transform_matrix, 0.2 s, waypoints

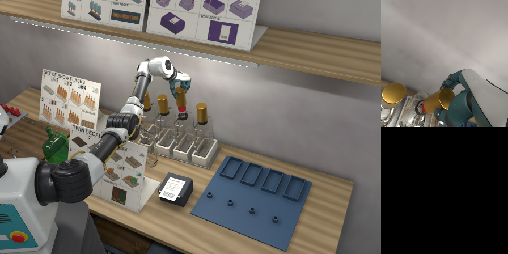R 680 -472 363, 0 0 -100, 75 -66 0, 38, tips 15 20 124, 23 72 125, 7 73 126, -10 43 56, -22 42 51. Base. Camera -698 -555 1328, 76 3 -65, -3 -100 -8
matrix: 0.664 0.747 -0.001 0.680 0.747 -0.664 0.001 -0.472 0.000 -0.001 -1.000 0.363; gripper: 0.038; thumb: 0.015 0.020 0.124; index: 0.023 0.072 0.125; middle: 0.007 0.073 0.126; ring: -0.010 0.043 0.056; little: -0.022 0.042 0.051
base: 0.000 0.000 0.000

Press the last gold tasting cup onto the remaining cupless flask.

matrix: 0.664 0.748 -0.001 0.680 0.748 -0.664 0.001 -0.472 0.000 -0.001 -1.000 0.347; gripper: 0.023; thumb: 0.020 0.059 0.110; index: 0.022 0.052 0.120; middle: 0.006 0.053 0.118; little: -0.021 0.042 0.051
